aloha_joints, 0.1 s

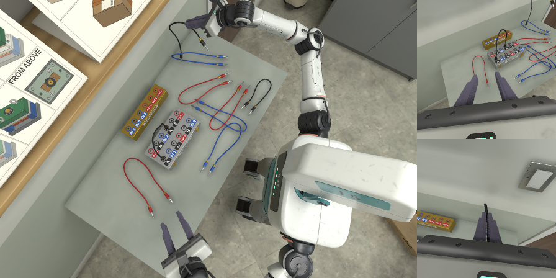R joints 121 77 -94 90 -105 66 27, 600 -528 317, 80 -15 -58, -20 -98 -3, 4. L joints 83 61 -36 116 -84 91 16, 467 211 317, 54 -46 -71, -64 -77 0, 50. Torso joints 325. Base. Camera 372 87 1085, 6 -22 -97, -97 -23 0
[1.449, 1.062, -0.627, 2.020, -1.457, 1.587, 0.276, 0.39, 2.109, 1.338, -1.642, 1.570, -1.832, 1.149, 0.468, 0.03, 0.325, 0.000, 0.000, 0.000]

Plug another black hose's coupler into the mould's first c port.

[1.449, 1.062, -0.627, 2.020, -1.458, 1.587, 0.277, 0.39, 2.131, 1.357, -1.595, 1.529, -1.750, 1.139, 0.314, 0.00, 0.325, 0.000, 0.000, 0.000]
